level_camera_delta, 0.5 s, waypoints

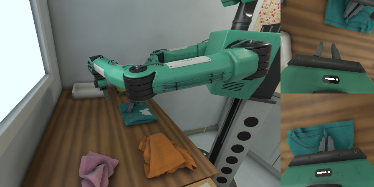R -34 427 699, -25 97 -8, -33 -1 94, 7. L -172 362 718, 20 98 7, 33 0 -94, 29. Base. Camera 1227, 3 41 91, 100 -8 0

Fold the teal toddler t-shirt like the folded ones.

R502502496500499500495 L500500500 B500500500
